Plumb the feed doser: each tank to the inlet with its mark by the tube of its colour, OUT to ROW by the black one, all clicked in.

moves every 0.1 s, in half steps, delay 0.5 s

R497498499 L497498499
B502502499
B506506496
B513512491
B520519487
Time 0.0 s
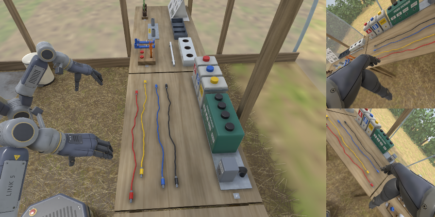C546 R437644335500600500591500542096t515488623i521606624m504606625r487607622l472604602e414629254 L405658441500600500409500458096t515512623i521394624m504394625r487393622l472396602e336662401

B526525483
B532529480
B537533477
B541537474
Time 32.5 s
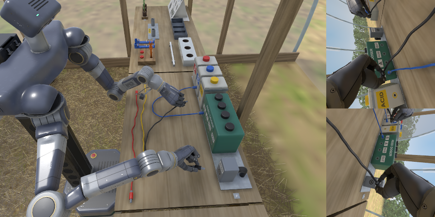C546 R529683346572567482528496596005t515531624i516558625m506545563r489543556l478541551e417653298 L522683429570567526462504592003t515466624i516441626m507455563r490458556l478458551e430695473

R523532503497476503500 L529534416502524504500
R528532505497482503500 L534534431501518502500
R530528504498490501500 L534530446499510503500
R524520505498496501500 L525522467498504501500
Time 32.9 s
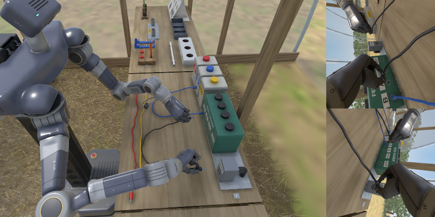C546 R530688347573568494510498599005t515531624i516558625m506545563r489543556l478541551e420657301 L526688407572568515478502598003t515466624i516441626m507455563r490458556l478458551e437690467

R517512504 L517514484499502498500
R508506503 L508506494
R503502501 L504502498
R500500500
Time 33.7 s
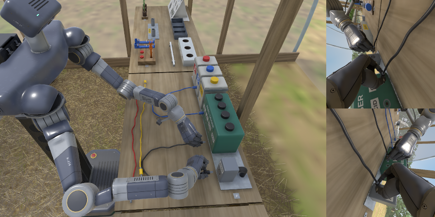C546 R540698348571570505494500600005t515531624i516558625m506545563r489543556l478541551e432661308 L537699385571570504495500600003t515466624i516441626m507455563r490458556l478458551e446680459

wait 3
Rt502511497i502490496m500500501r500500501
Rt501514496i502487495
Ri502487495r500500499
Rt502515496m500500499
hold
hold
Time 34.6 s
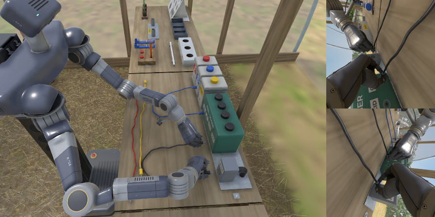C546 R540698348571570504494500600005t515531624i516557625m506545563r489543556l478541551e432661308 L538699385571570504495500600003t515466624i516441626m507455563r490458556l478458551e446680459

R511498504499500503500 L508498503499500503500
R520496507499500507500e535478511 L519498505
R522494506499500509500 L523498503499502503500
R519494505501500506500 L517500504
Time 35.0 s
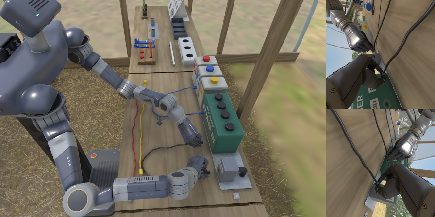C546 R540698348571570504494500600004t515532624i516557625m506545563r490543556l478541551e432661308 L538699385571570504495500600003t515466624i516441626m507455563r490458556l478458551e446680459

R512496503500500504500 L510498502501500502500
R505496502 L505498502
R503496503 L505496502t503484495i503517493r500499500
R505496502 L505498502
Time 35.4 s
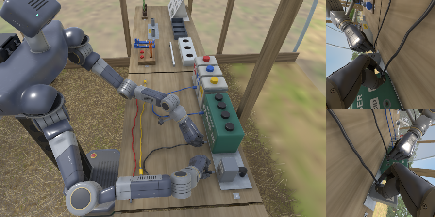C546 R543698348568573504494500600004t515532624i516557625m506545563r490543556l478541551e438657310 L541699385570571504495500600003t515466624i516441626m507455563r490458556l478458551e449677458

R506498504 L506498504
R506498504 L506498504
R505498502 L506496504
R505498502 L505498502
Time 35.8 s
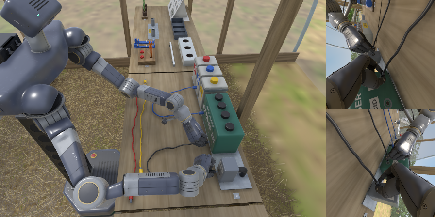C546 R546698348566575504494500600004t515532624i516557625m506545563r490543556l478541551e441656312 L543699385569572504495499600003t515466624i516441626m507455563r490458556l478458551e450675457

Rt501518494i503484494
Rt501521492i504480492 L504500505t499483494i503515494
Rt501524491i504477490
Rt501526489i502474487
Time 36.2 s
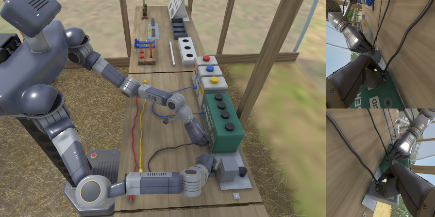C546 R548698349566575504494500600004t516532624i516557625m506545563r490543556l478541551e442656313 L545699385569572504495500600004t517467625i516442625m507455563r490457556l478458551e451674456

Rt502529487i499471484
Rt504530486i503470483
R502498504i505470484
hold
